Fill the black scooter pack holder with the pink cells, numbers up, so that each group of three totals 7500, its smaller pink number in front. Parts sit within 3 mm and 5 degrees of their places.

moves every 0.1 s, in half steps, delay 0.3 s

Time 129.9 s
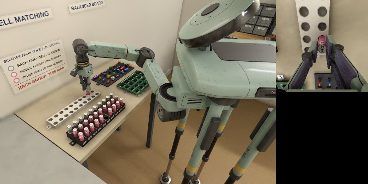C537 R430654454500600500416500555016e513617481

R502416496
R508412490
R523426464
R541450437
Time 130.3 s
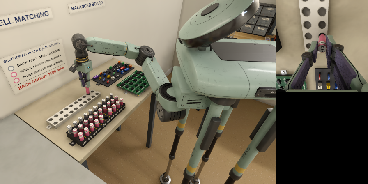C537 R431645454500600500417500555016e513614479

R549474427
R550488425
R549496427
R550498425e517482496
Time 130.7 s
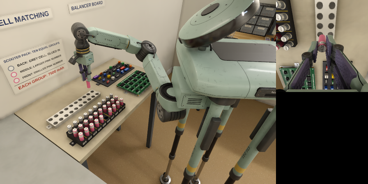C537 R437631445500600501416499555016e514606476

R548500427
R548502425
R550504425
R550506425e483510499
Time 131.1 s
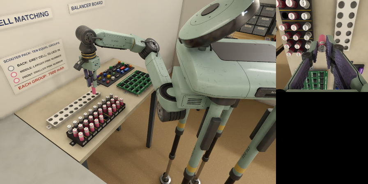C537 R448630429500600501416499555016e517602476

R551514424e474516500
R547526428
R533546451
R518562473
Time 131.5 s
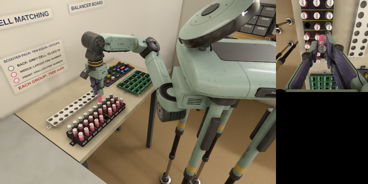C537 R458631413499600501416499555016e517600475

R506556490
R501538498
R502518501
hold
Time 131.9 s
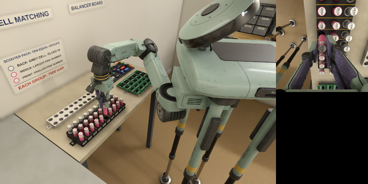C537 R464642403500600501416500555016e515602475

R500500500
hold
R500502500
R500510500
R500522500
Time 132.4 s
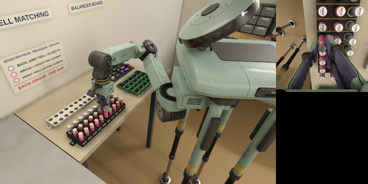C537 R465646403500600500416500555016e515604476

R500534500
R500540500
R500530500
R500512500500500500510
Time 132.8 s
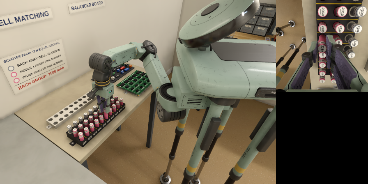C537 R465649403500600500416500555016e514605476

R500502500500500500506
hold
hold
R500500500
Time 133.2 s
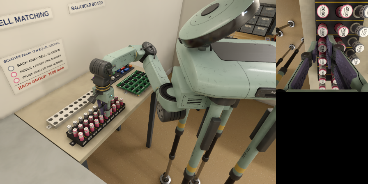C537 R465654403500600500416500555021e514608477

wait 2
R500472500
R500440500500500500540
R503420497500500500540
R509410493500500500540
R521410487500500500540
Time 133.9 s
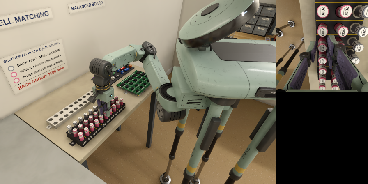C537 R465652403500600500416500555022e514607477

R533418479501500498540e495470481
R542434472501500498540e483486484
R545450469500500500540e488484487
R538468477500500500540
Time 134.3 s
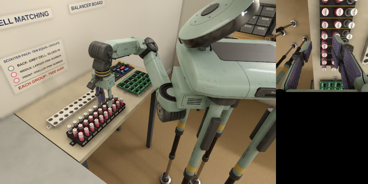C537 R467633402500600500416500555047e515599473

R527484483501500498540
R515494491499500497538
hold
R500500500
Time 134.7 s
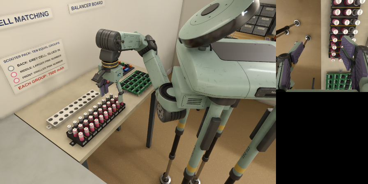C537 R476621396499600500416499555087e514594470

hold
hold
hold
hold
